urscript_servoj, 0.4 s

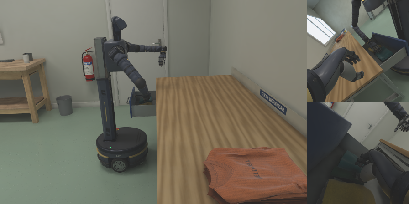R joints 44 29 -112 93 21 8 16, 266 68 639, -2 46 -89, -2 89 46, 23, tips 15 28 124, 21 66 125, 4 66 125, -13 66 122, -27 68 109. L joints 45 74 -47 84 134 -91 -93, 426 369 934, -5 -30 -95, 14 94 -31, 38, tips 15 -21 125, 21 -73 126, 4 -73 125, -13 -74 122, -28 -75 109. Torso joints 665. Base. Camera 479 -2319 1490, -5 94 -34, 100 4 -4
servoj([0.7643, 0.4986, -1.9487, 1.6234, 0.3719, 0.1357, 0.2730]) # right
rq_move(194) # right
set_thumb([0.015, 0.028, 0.124]) # right
set_index([0.021, 0.066, 0.125]) # right
set_middle([0.004, 0.066, 0.125]) # right
set_ring([-0.013, 0.066, 0.122]) # right
set_little([-0.027, 0.068, 0.109]) # right
servoj([0.7845, 1.2890, -0.8138, 1.4722, 2.3319, -1.5891, -1.6147]) # left
rq_move(155) # left
set_thumb([0.015, -0.021, 0.125]) # left
set_index([0.021, -0.073, 0.126]) # left
set_middle([0.004, -0.073, 0.125]) # left
set_ring([-0.013, -0.074, 0.122]) # left
set_little([-0.028, -0.075, 0.109]) # left
set_torso([0.665])
set_base([0.000, 0.000, 0.0000])

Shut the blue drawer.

servoj([0.7712, 0.5113, -1.9520, 1.6374, 0.3714, 0.1354, 0.2741]) # right
rq_move(165) # right
set_thumb([0.015, 0.022, 0.125]) # right
set_index([0.021, 0.071, 0.125]) # right
set_middle([0.004, 0.072, 0.125]) # right
set_ring([-0.013, 0.072, 0.122]) # right
set_little([-0.027, 0.074, 0.109]) # right
set_middle([0.004, -0.074, 0.125]) # left
set_little([-0.028, -0.076, 0.109]) # left
set_base([0.000, 0.000, 0.0003])
